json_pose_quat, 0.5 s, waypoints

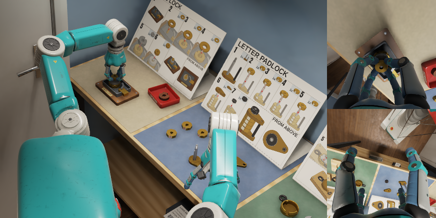R 418 -21 1090, 0 0 -100, 0 100 0, 126, tips 0 -73 123, 72 0 123, 0 72 123, -72 0 123. L 255 726 913, -1 1 -100, 80 60 0, 21, tips 0 17 122, 17 0 122, 0 -17 122, -17 0 121. Base. Camera -7 -976 2215, 20 74 -65, 98 -21 7
{"right": {"position": [0.418, -0.021, 1.090], "rotation": [0.001, 0.000, -1.000, 0.000], "gripper": 0.126, "thumb": [0.000, -0.073, 0.123], "index": [0.072, 0.000, 0.123], "middle": [0.000, 0.072, 0.123], "ring": [-0.072, 0.000, 0.123]}, "left": {"position": [0.255, 0.726, 0.913], "rotation": [0.006, -0.445, -0.896, -0.003], "gripper": 0.021, "thumb": [0.000, 0.017, 0.122], "index": [0.017, 0.000, 0.122], "middle": [0.000, -0.017, 0.122], "ring": [-0.017, 0.000, 0.121]}, "base": [0.000, 0.000, 0.000]}

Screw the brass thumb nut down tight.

{"right": {"position": [0.418, -0.021, 1.091]}, "left": {"position": [0.254, 0.727, 0.914], "rotation": [0.006, -0.872, -0.489, 0.000], "gripper": 0.006, "thumb": [0.000, -0.005, 0.108], "index": [-0.014, 0.000, 0.100], "middle": [0.001, 0.014, 0.100], "ring": [0.012, 0.000, 0.101]}}
